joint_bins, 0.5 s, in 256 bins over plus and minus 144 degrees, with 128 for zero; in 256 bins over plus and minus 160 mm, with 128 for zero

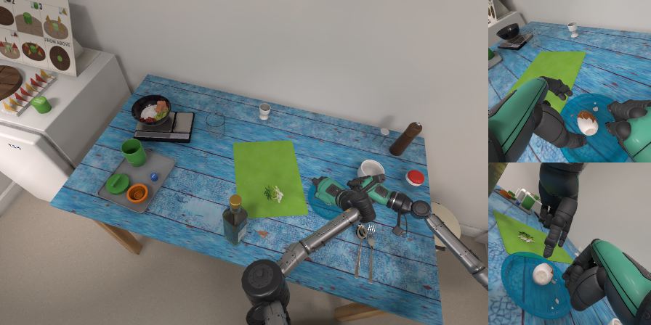R joints 46 29 -46 73 106 -30 -65, 636 -45 74, 35 48 -80, 47 65 60, 0, tips 21 44 80, 18 46 124, 6 44 74, -10 40 66, -22 38 60. L joints 66 17 -69 82 18 -85 108, 626 25 93, 24 -25 -94, -73 -68 -1, 75, tips 15 -2 125, 24 -91 126, 6 -92 125, -10 -40 66, -21 -39 59. Torso joints 237. Base. Camera 201 352 923, 55 -3 -84, -1 -100 3

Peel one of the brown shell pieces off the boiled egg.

128 128 128 128 128 128 128 0 128 128 128 128 128 128 128 128 128 128 128 128 128 128 128 125 124 126 119 124 134 130 200 128 128 128 128 128 128 128 128 128 128 128 128 128 128 128 128 128 128 128
